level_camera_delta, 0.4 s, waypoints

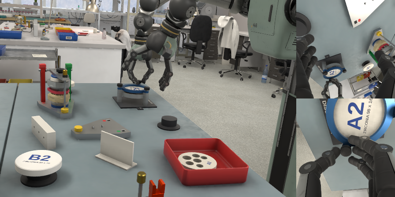R -14 297 1328, 0 100 0, -97 0 -23, 21, tips 0 -19 145, 23 14 145, 0 20 147, -23 11 145. L 6 206 994, -39 91 17, -92 -37 -14, 112, tips 0 66 145, 23 -64 147, 0 -64 147, -23 -64 146. Base. Camera 1241, 2 27 96, 100 -8 0

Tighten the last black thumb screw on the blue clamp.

R500500500500401500510t500493499i500508501m500503500r500511501 L500500500500500500501t500500500i500500500m500499500r500500500 B500500500
